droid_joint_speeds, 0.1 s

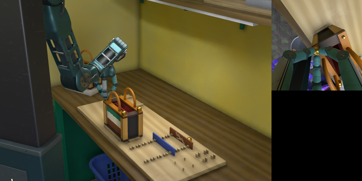R joints 11 12 97 42 -106 100, 449 1 171, 0 0 -100, -14 -99 0, 12, tips 0 -14 152, 13 7 152, -13 7 152. Torso joints 823. Base. Camera -843 -684 813, 85 36 -39, 38 -92 -1

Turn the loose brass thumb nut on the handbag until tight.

[-0.05, -0.42, 0.45, -0.40, 1.23, 1.55, 0.92, 0.000, 0.000, 0.000, 0.000, 0.000, 0.000, 0.000, 0.000, 0.000, 0.000, 0.000, 0.000, 0.00]
